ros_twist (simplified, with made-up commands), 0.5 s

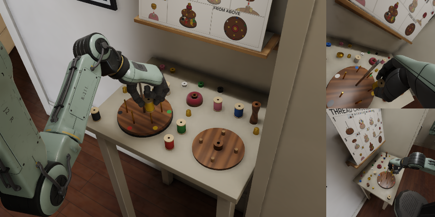R 462 149 122, 0 0 -100, 92 -38 0, 22, tips 19 35 149, 30 75 150, 8 77 150, -14 52 67. Camera 41 -454 800, 44 56 -70, 73 -67 -8

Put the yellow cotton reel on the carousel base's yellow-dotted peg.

twist: {linear: {x: -0.001, y: -0.001, z: -0.016}, angular: {x: 0.00, y: 0.00, z: 0.00}}
gripper: {position: 0.007}
thumb: {thumb_x: 0.000, thumb_y: 0.000, thumb_z: 0.000}
index: {index_x: 0.000, index_y: 0.000, index_z: 0.000}
middle: {middle_x: 0.000, middle_y: 0.000, middle_z: 0.000}
ring: {ring_x: 0.000, ring_y: 0.000, ring_z: 0.000}
